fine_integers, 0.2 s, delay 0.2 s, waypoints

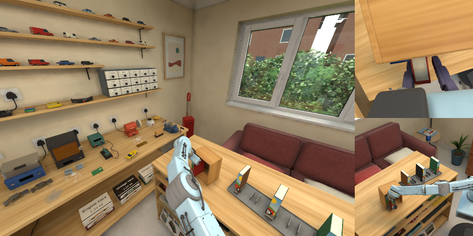R 693 362 147, 42 -28 -86, -55 -84 1, 34. Base. Camera 27 218 760, 85 33 -41, 37 -93 0
69320,36205,14726,27699,-8247,7516,3441,0,0,0

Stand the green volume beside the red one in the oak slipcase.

67369,35700,21026,27783,-8284,7398,3441,-59,19,0
